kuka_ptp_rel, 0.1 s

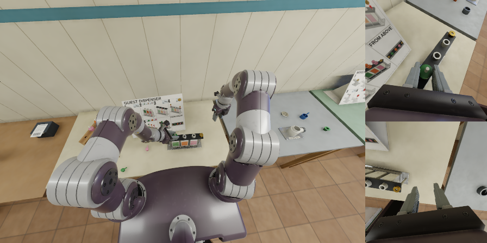R joints 16 21 34 86 0 39 145, 451 -301 1067, 0 0 -100, 33 -95 0, 38. L joints -11 8 74 85 114 39 16, 395 -12 997, 29 -65 -70, -91 -41 1, 32. Torso joints 846. Base. Camera 14 -11 1710, 56 -8 -82, -14 -99 0

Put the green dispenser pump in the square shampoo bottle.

L: PTP_REL {A1 0.01, A2 0.29, A3 0.12, A4 -0.30, A5 0.13, A6 0.05, A7 -0.17}
L: GRIP(22.1)
